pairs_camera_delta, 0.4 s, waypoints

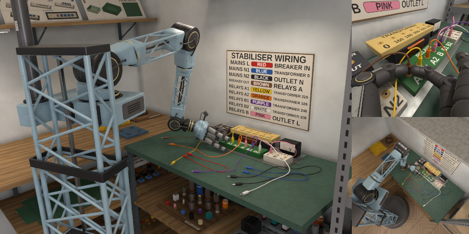R 266 102 1728, 96 28 -4, -14 34 -93, 3, tips 0 -17 159, 30 103 173, 0 10 160, -30 99 174. Camera 1505, -5 -96 -29

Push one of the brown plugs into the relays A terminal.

position x=+9 y=-1 z=+0 rotation rx=-3.4 ry=-1.1 rz=+4.4 grip=+14 thumb thumb_x=+0 thumb_y=-5 thumb_z=-2 index index_x=+0 index_y=+22 index_z=-16 middle middle_x=+0 middle_y=+10 middle_z=-1 ring ring_x=+0 ring_y=+25 ring_z=-17
